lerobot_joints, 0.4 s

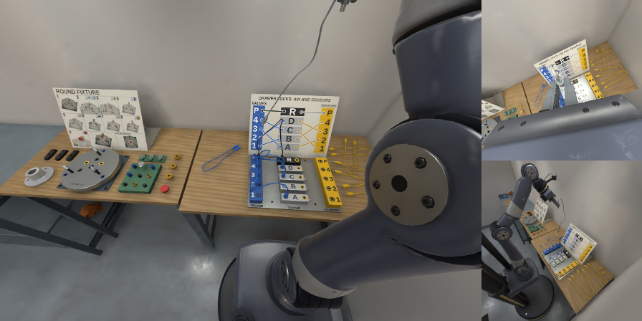R joints -2 9 31 -8 104 7, 455 -13 624, 59 -11 -80, -17 -99 1, 13. Torso joints 502. Base. Camera 16 158 662, 63 4 -78, 6 -100 0
{"j1.pos": -2.2, "j2.pos": 8.7, "j3.pos": 30.8, "j4.pos": -7.8, "j5.pos": 103.9, "j6.pos": 7.5, "grip.pos": 12, "t1.pos": 502.4, "forward.pos": 0.0, "left.pos": 0.0, "turn_left.pos": 0.0}

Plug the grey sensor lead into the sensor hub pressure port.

{"j1.pos": 12.5, "j2.pos": 9.0, "j3.pos": 33.1, "j4.pos": -7.6, "j5.pos": 101.3, "j6.pos": 7.5, "grip.pos": 0, "t1.pos": 502.4, "forward.pos": 0.0, "left.pos": 0.0, "turn_left.pos": 0.0}
